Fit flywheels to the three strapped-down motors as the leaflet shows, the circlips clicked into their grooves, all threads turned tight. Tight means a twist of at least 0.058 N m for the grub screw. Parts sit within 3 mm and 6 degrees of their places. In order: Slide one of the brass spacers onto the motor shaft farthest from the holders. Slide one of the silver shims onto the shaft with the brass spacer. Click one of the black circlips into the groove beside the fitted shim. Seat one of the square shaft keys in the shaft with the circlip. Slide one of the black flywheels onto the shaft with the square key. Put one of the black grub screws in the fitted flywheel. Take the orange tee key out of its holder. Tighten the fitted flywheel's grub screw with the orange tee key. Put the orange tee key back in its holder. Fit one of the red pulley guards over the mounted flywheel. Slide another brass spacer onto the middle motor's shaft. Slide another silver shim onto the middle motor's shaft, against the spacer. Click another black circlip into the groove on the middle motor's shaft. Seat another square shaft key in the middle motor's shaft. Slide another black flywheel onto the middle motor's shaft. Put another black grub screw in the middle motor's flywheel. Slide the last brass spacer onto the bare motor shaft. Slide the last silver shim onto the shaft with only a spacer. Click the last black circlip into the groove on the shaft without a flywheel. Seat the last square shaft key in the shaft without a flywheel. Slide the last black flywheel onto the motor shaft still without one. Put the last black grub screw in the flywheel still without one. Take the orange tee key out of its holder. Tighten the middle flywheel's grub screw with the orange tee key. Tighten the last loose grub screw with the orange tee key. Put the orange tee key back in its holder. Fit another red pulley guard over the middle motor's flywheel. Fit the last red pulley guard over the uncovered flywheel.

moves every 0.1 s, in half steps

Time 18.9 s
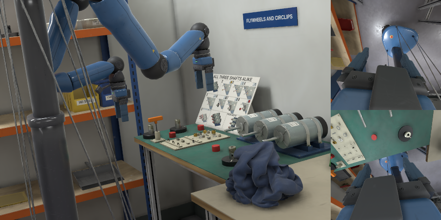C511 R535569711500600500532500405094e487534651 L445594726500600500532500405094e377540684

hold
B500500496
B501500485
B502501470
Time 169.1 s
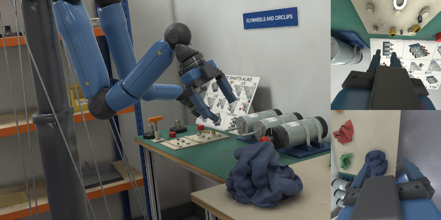C511 R532562556541590484423524440094e447554590 L550620793566568532464492593031e460554716

L491540532480482499500
L494532512488490502500
L498522502
L500514500
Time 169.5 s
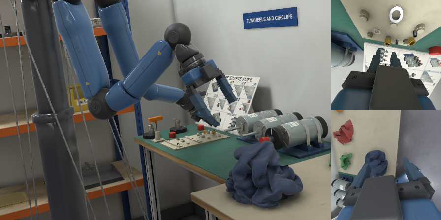C511 R532562556541590483423524440094e447554590 L549627796564571530457500590031e464552722

L500508500500500500500
L500504500
L500502500
hold
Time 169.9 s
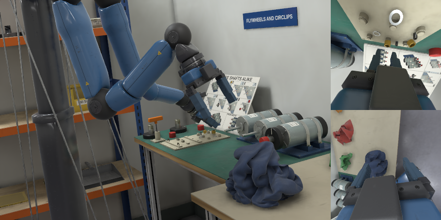C511 R532562556541590483423524440094e447554590 L549628796564571530457500590031e465552723

hold
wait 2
L500516500
L498532498
L498530500
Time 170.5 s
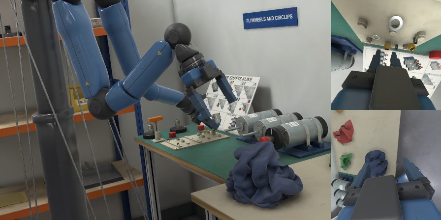C511 R532562556541590484423524440094e447554590 L549631796564571530457500591031e466551724

L500520500
L500508500
hold
hold
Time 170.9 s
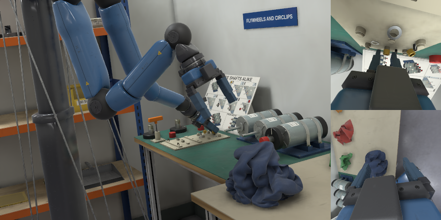C511 R532562556541590483423524440094e447554590 L549634796564570530457500590031e467551726

L500500500500500500469
hold
L500500500
hold
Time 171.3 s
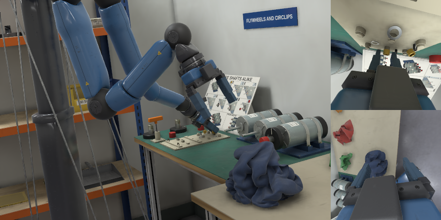C511 R532562556541590483423524440094e447554590 L549634796564570530457500590028e468551726

hold
hold
hold
hold
L500482500
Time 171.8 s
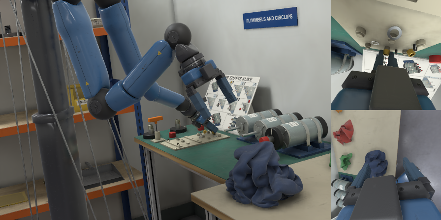C511 R532562556541590483423524440094e447554590 L549634796564571530457500590017e468551726

L500466496502502502500
L497458480510512506500
L495456458520524511500
L492464432535540521500
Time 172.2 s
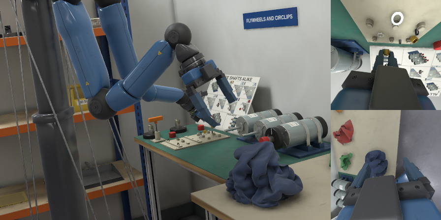C511 R532562556541590483423524440094e447554590 L548625789563572530470486595017e462554718

L491476414545554529500
L491486408549560532500
L493490410551560532500
L495492414549560530500
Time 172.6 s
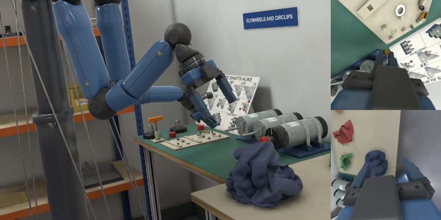C511 R532562556541590483423524440094e447554590 L546621769558575531521449584017e452556706

L495492416549562530500
L495492420547562530500
L495492422547562530500
L497494424547562528500
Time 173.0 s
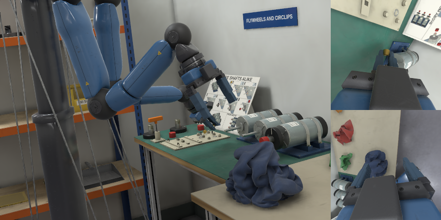C511 R532562556541590483423524440094e447554590 L545620751555577533566436539017e443555701

L500494426547562526500
L502496426547562524500
L503496424549564524500
L505498422549564524500
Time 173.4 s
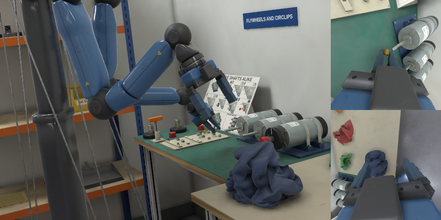C511 R532562556541590483423524440094e447554590 L545619734557575535582448478017e436555701

L509500422547564522500
L513504418547564520500
L519508413547564518500
L531514413547562518500
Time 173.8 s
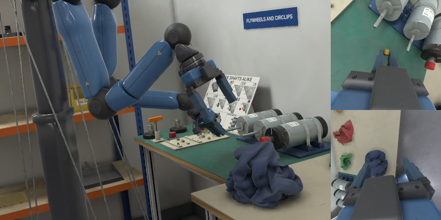C511 R532562556541590483423524440094e447554590 L549620716562571533564479426017e436555704

L539520417543556517500
L550520440528540513500
L553516470514524510500
L542508495506510504500
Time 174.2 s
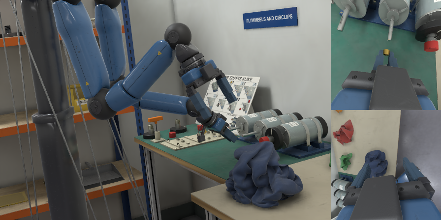C511 R532562556541590483423524440094e447554590 L560624705564571530543500410017e447556704

L528502507
L518500509500500500500
L510500506
L508498504
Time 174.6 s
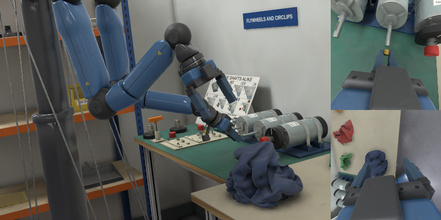C511 R532562556541590483423524440094e447554590 L564624706564571530542500409017e452556703

hold
hold
hold
hold
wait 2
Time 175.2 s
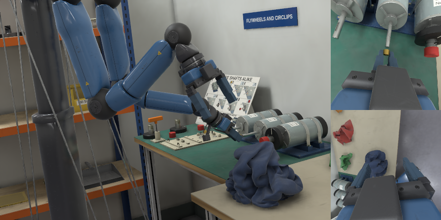C511 R532562556541590483423524440094e447554590 L564624707564571530543500410017e452556703

L506500502
L512500506
L512500506
L510498504
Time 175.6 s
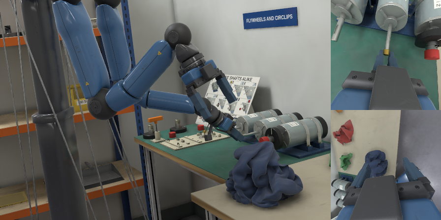C511 R532562556541590483423524440094e447554590 L566624707564571530543500410017e454555703

L508498504
L506500504
hold
hold
hold
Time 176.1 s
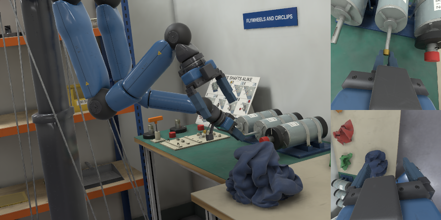C511 R532562556541590483423524440094e447554590 L567624708564571530543500410017e456555702

L516498507
L535498517
L545500521
L547500520
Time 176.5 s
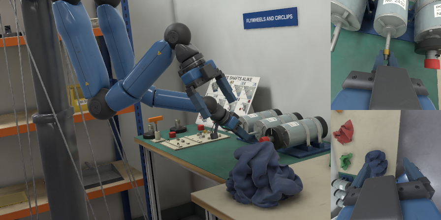C511 R532562556541590483423524440094e447554590 L573624711564571530543500410017e462555702

L547498522
L543498521
L535498517
L524498511
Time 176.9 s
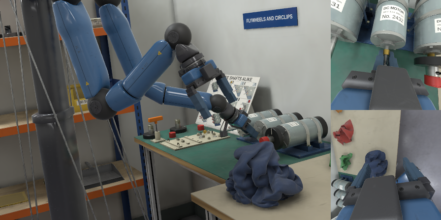C511 R532562556541590483423524440094e447554590 L583624715564571530543500410017e471553702

L516498507
L512498506
hold
hold
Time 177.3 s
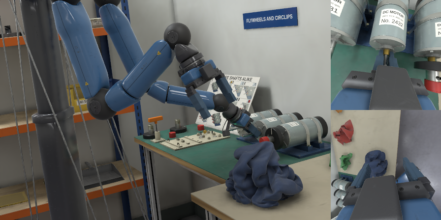C511 R532561556541590484423524440094e447554590 L585624716564571530543500410017e474552702

hold
L504498502
L500498500500500500514
hold
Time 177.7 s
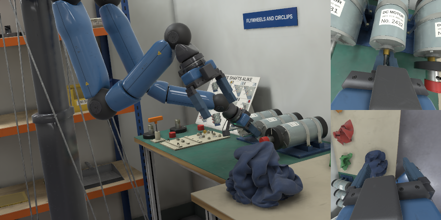C511 R532562556541590483423524440094e447554590 L585624716564571530543500410017e474552702

hold
L500500500500500498500
L500500500
hold
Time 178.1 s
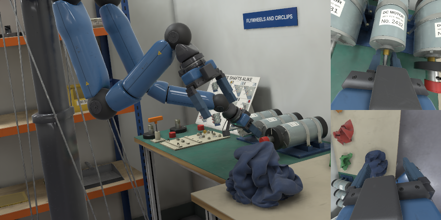C511 R532562556541590483423524440094e447554590 L585624716564571530543500410031e474552702

hold
hold
L486486492
L474468489
L468446493502502498500
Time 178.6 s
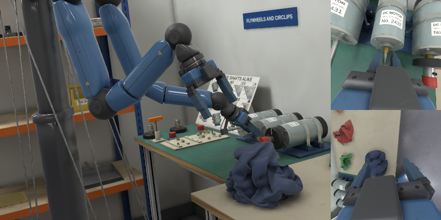C511 R532562556541590483423524440094e447554590 L582621715564571530543500410031e469553702

L466432505504502494503
L465436541506496500500
L467448581506490512500
L464470609507488524500
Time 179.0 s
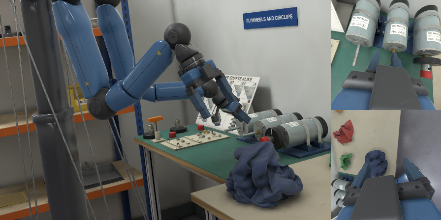C511 R532562556541590484423524440094e447554590 L574607724562571534545504411034e459555703

L458488623505486534500
L452500624499488542500
L444508620494490546500
L436514616488494548500
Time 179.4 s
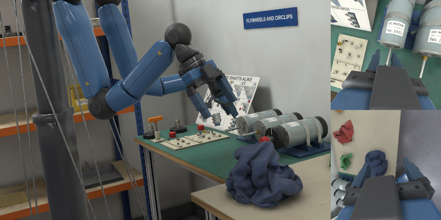C511 R532562556541590484423524440094e447554590 L564607750536586538548518414034e466554708

L428516610480496549500
L419516603472498547500
L415518595465500545500
L415520581463498539500
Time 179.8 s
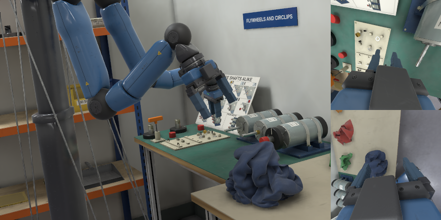C511 R532562556541590484423524440094e447554590 L547610773503598519543516411034e477550720

L418518567463496533500
L432514548467496527500
L447508532475496521500
L463506519482496515500
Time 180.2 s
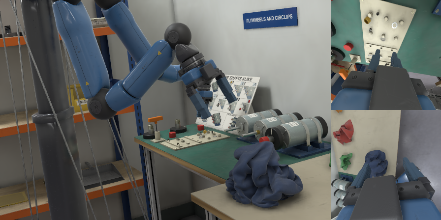C511 R532561556541590483423524440094e447554590 L532614784482598494543502410034e484543735

L476504511488498510500
L486502504492498506500
L492500502496498504500
L496500502498500502500
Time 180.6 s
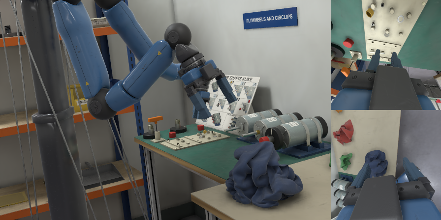C511 R532562556541590483423524440094e447554590 L528615785477596486545498411034e486540739

L498500500498500502500
L498500500
hold
hold
hold
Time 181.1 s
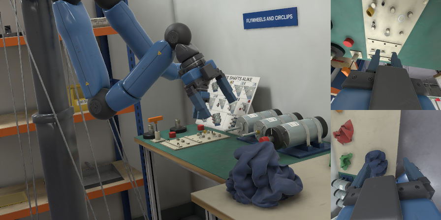C511 R532562556541590483423524440094e447554590 L527615786476596486545498411034e486539740

R500504500 L500504500
R500516500e500518500 L500516500e500518500
R500532500e502536500 L500532500e498536500
R500544500e498544500 L500544500e500544500
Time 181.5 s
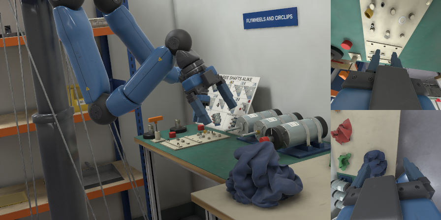C511 R532567556541590483423524440094e447558590 L527620786476596486545498411034e486543740

R500550500e494542502 L500550500e502540502
R500548500e496542502 L500548500e502538502
R498540500e500540500 L500540500e500540500
R498532500e504540498 L500532500e498542498
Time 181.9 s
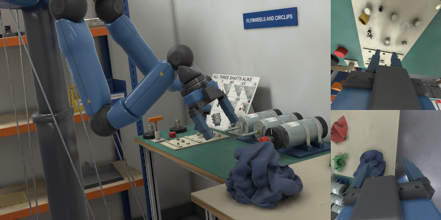C511 R532577556541590483423524440094e446567591 L527631786476596486545498411034e486552740

R500522500e508534498 L500520500e496538498
R500508500
hold
hold
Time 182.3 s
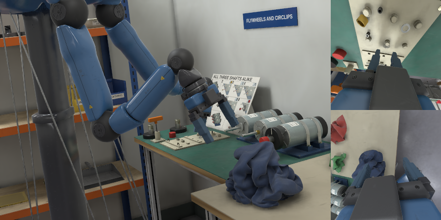C511 R532579556541590483423524440094e447571590 L528632786476596486545498411034e486557740

hold
hold
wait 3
L498516500
L498530500502498500500
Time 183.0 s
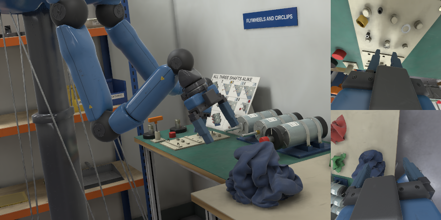C511 R532579556541590483423524440094e447571590 L527634786476596486545498411034e486557740

L500526500
L502516500
L500508500
hold
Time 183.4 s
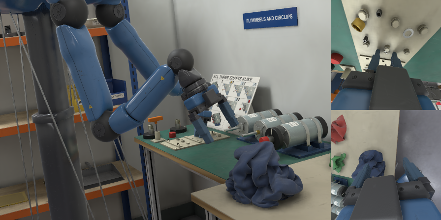C511 R532579556541590483423524440094e447571590 L527638786476596486545499411034e487556741

hold
L500498500500500500482
hold
L500500500
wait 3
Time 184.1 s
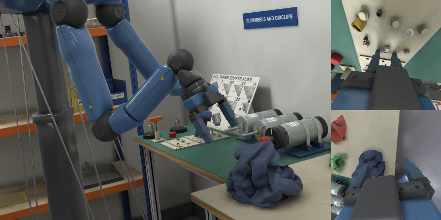C511 R532579556541590483423524440094e447571590 L527638786476596486545499411034e487556741

hold
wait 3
L500500500500500500495
hold
hold
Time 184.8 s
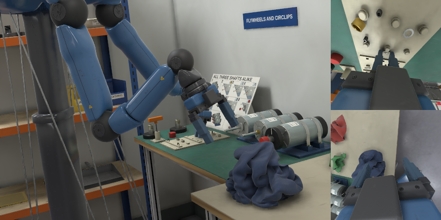C511 R532579556541590483423524440094e447571590 L527638786476596486545499411020e487556741

L500482500
L502466496502502500500
L505462478506504496500
L512464454512508492500
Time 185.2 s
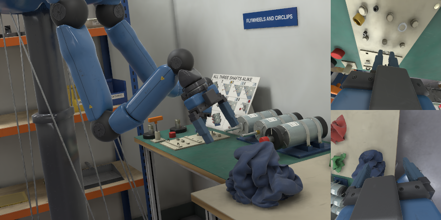C511 R532579556541590483423524440094e447571590 L529631782478597490543501410020e484559737

L520474425520512485500
L525482401525512481500
L526486389527512479500
L526486389527512477500
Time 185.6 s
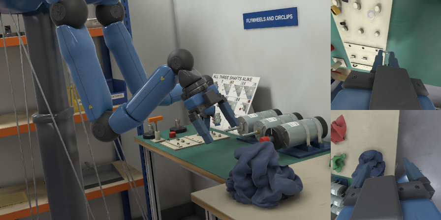C511 R532579556541590483423524440094e447571590 L534627761492599511536513408020e471569717

L526486387525510473500
L526486387525508469500
L528484389523506463500
L532484387519506457500
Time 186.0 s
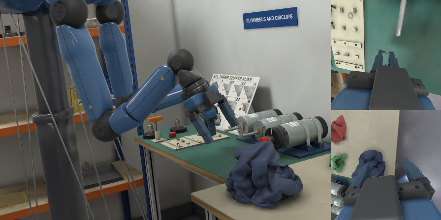C511 R532579556541590483423524440094e447571590 L540623736518594530535522409020e454573705

L538486385514504451500
L544490386508502448500
L552498392498502448500
L559508404492502450500
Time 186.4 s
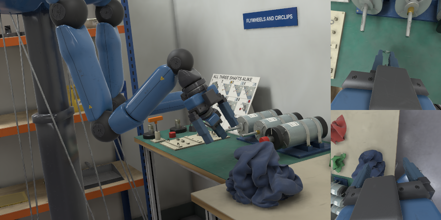C511 R532579556541590483423524440094e447571590 L551621712551579534541512410020e442573704

L562512434491502460500
L561514464491500474500
L550510490494500486500
L534504505
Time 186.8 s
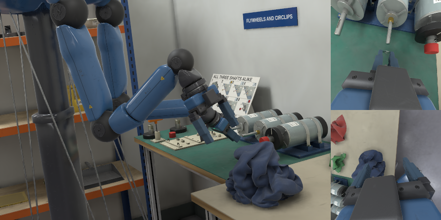C511 R532579556541590483423524440094e447571590 L562624706564571530542500409020e446573704

L520500507
L512500506
L508500504
L504500502
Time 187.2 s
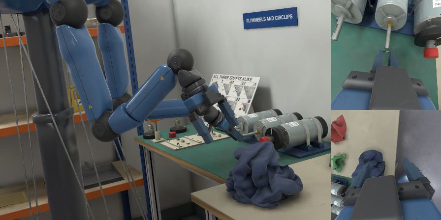C511 R532579556541590483423524440094e447571590 L565624707564571530542500409020e449573703

L502500502
hold
hold
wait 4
L504498502498498502500
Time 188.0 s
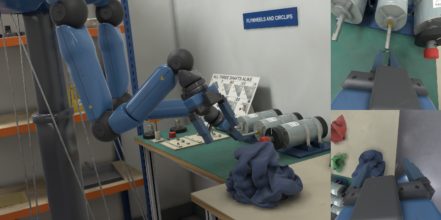C511 R532579556541590483423524440094e447571590 L565624707564571530542500409020e450573703

L508498504498498504500
L510498504498500504500
L510500504498500502500
L508500504
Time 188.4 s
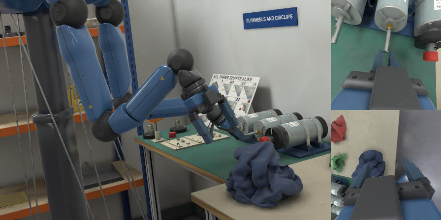C511 R532579556541590483423524440094e447571590 L567624708562573529543500410020e452573703

L506498504
L506498502
hold
hold
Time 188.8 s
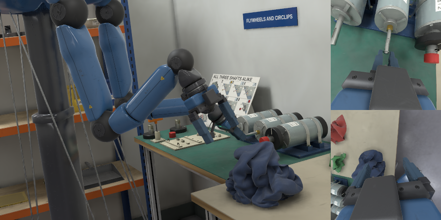C511 R532579556541590483423524440094e447571590 L568624708562573529543500410020e453573703

hold
L518498509
L539498519
L549498522
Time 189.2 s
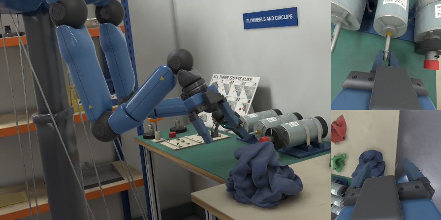C511 R532579556541590483423524440094e447571590 L574624711562573529543500410020e457573702

L551498522
L543498519
L533498515
L522498509
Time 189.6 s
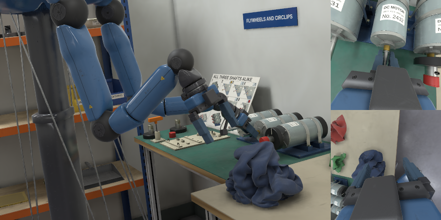C511 R532579556541590483423524440094e447571590 L583624715562573529543500410020e466571702

L514498506
L508498504
hold
hold
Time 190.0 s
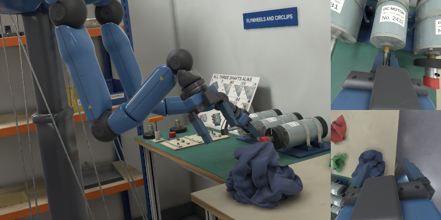C511 R532579556541590484423524440094e447571590 L583624715561573529543500410020e468571702

hold
L502498500
L500498498502500498514
hold
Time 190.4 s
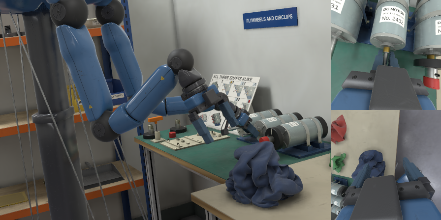C511 R532579556541590483423524440094e447571590 L583624715562573530543500410020e468571702

L498498500500500500500
hold
hold
hold
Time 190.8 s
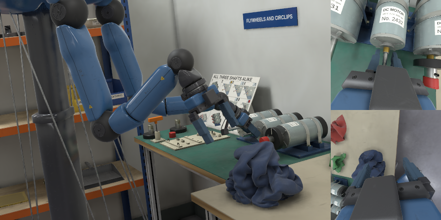C511 R532579556541590483423524440094e447571590 L583624715562573529543500410034e468571702

hold
hold
L488486492
L472468491
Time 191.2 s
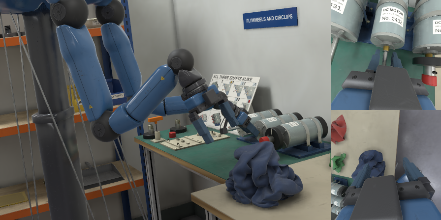C511 R532579556541590483423524440094e447571590 L581621714562573529543500410034e466571702

L458452505496494494500
L449442528492486488480
L436446562488476490500
L427454588484468495500
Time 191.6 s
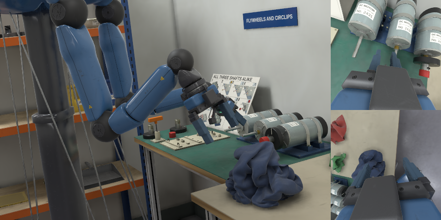C511 R532579556541590484423524440094e447571590 L568610724562571532554490417023e454573703

L421466601482460499500
L417476603482456503500
L411486601478454505500
L405494595476454507500
